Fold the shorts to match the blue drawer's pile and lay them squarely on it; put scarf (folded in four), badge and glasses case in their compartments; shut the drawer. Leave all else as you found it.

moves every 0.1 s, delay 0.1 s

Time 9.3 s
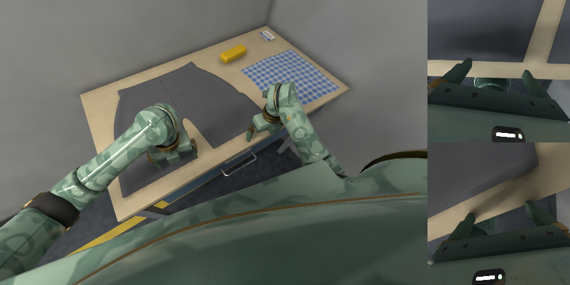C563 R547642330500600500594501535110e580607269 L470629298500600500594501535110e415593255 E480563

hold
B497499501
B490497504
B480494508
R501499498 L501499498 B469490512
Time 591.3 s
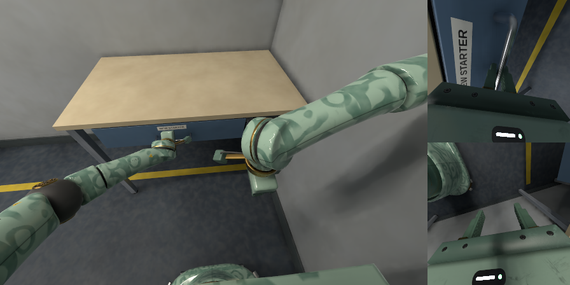C552 R527606299508598516490485598065e590530307 L451652373492565576508576436012e417586278 E494552

L499498507
L499498507
L499498508
L498498509
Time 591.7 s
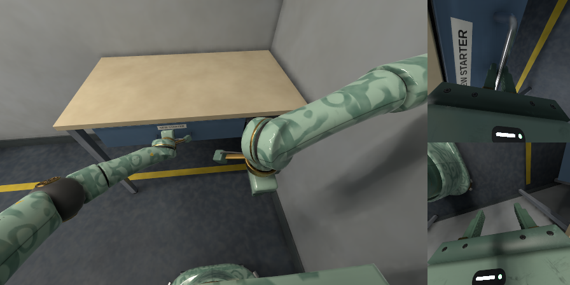C551 R527606299508598516490485598065e590531307 L451652374492565576508576435012e418586279 E494552

L500500501500500500500
hold
L500499501
hold
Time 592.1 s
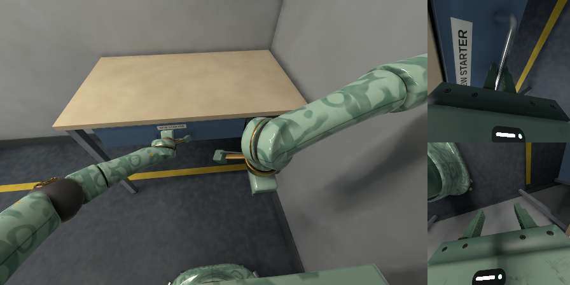C552 R527606299508598516490485598065e590531307 L451652373492565575508576435012e417586278 E494552

hold
hold
L500499500
hold
hold
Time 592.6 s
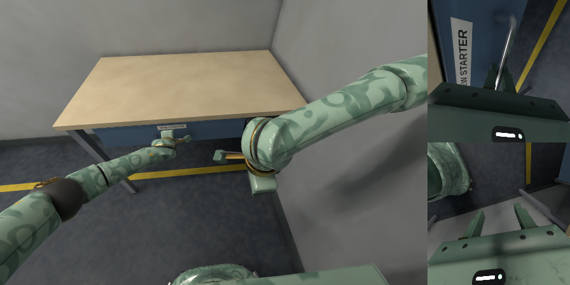C552 R527606299508598516490485598065e590530307 L451652373492565575508576435012e417586278 E494552

hold
L500499500500500500512
hold
R500499499500500500505 L500500499500500500509
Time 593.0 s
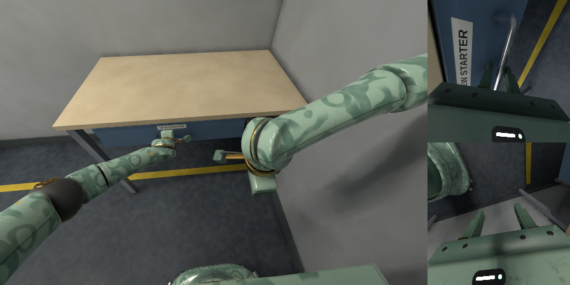C552 R527606299508598516490485598065e590530307 L451652373492565575508576435024e417586278 E494552

hold
R500500500500500500505
L500498500
R500500500500500500505 L499496499501500500500
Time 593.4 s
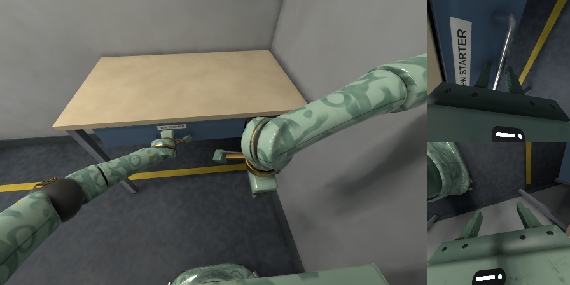C552 R527606299508598515490485598075e590531307 L451652373492565575508576435032e417586278 E494552

L500493496
R500499499500500500505 L500491491
L501487486
R500499499500500500505 L502485482500500500512
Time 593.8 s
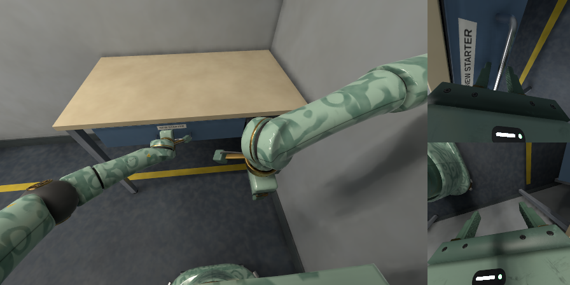C552 R527606299508598515490486598085e590530307 L451648369492565576508576436033e412586276 E494552

L502483476
R500500500500500500505 L503481471500500500525
L503481466
R500499500500500500505 L504481462500500500520e480502483
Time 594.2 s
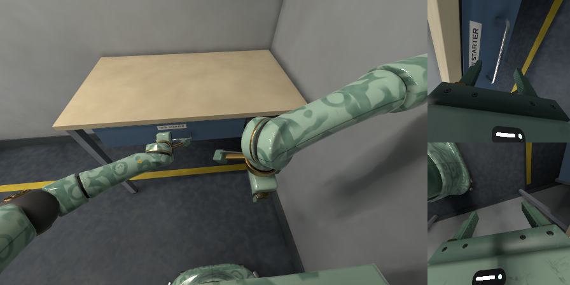C552 R527606299508598515490486598095e590531307 L453641357492565576508576436070e404587269 E494552

R500499499 L504481460e482502483
R500499499501500500505 L504480459500500500520e484503483
L504483464e488503485
R500500500500500500505 L503487471
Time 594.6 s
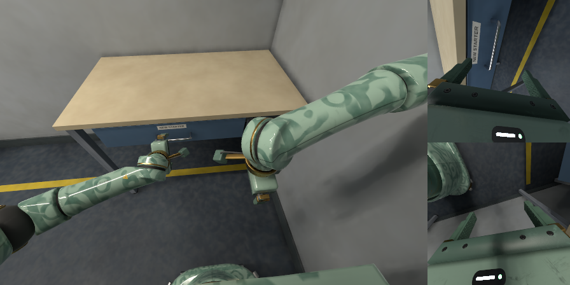C552 R527606299508598516490485598105e590530307 L454632341492565576508576436110e397588262 E494552

L502491478
L502495485
L501498492
hold
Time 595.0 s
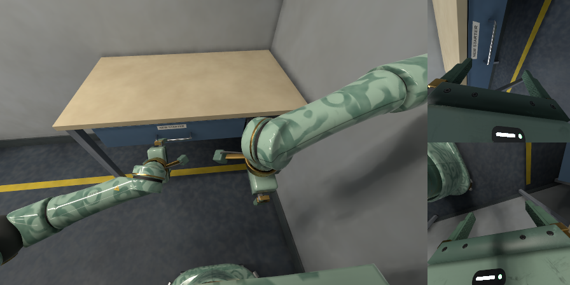C552 R527606299508598515490485598110e590531307 L455630334492565576508576436110e395589259 E494552

L500500499
hold
hold
hold
